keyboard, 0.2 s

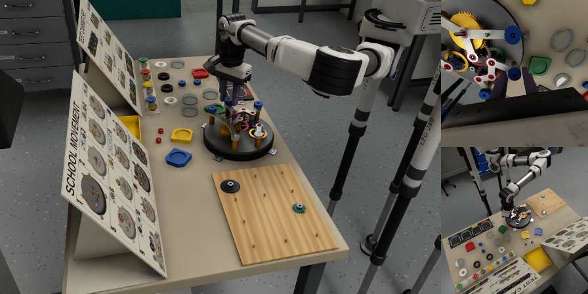R 52 614 1039, 1 100 1, -82 0 57, 31. Base. Camera 702, 3 61 79, 100 -4 0

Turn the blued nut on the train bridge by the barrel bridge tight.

> s1 x31
